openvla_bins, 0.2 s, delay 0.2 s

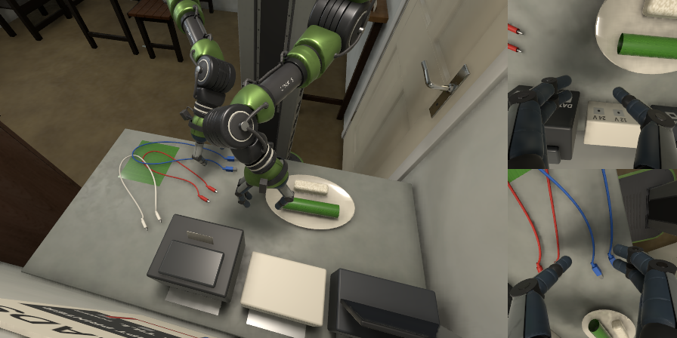R -127 -50 721, 0 55 84, 51 -72 47, 58, tips 0 -38 145, 12 37 146, -12 37 146. L 23 79 578, -2 62 78, 98 17 -11, 57, tips 0 38 145, 12 -37 147, -12 -37 147. Base. Camera 635, 0 -55 -83

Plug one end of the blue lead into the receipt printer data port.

127 128 128 128 128 128 117 128 128 128 128 128 128 128 128 128 127 128 128 128 128 128 117 128 128 128 128 128 128 128 128 128 128 128 128
